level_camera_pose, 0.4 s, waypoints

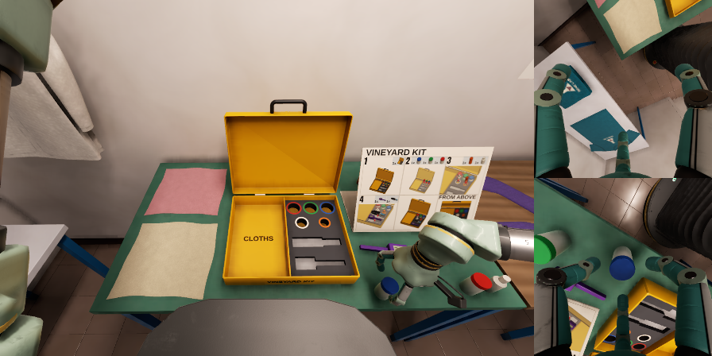R 337 608 204, 0 100 0, -100 0 -1, 70, tips 0 -43 147, 37 21 146, -37 21 146. L -453 108 220, 0 100 0, 100 0 0, 142, tips 0 82 147, 71 -41 147, -71 -41 147. Base. Head 0 46. Camera 706, 0 72 69, 100 0 0
R584652301500600500400500499070t500500500i500500500m500500500 L387527305500600500600500500142t500500500i500500500m500500500 B500500500 E500500

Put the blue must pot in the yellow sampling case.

R584659301500600500400500500057t500508500i494497500m506497500
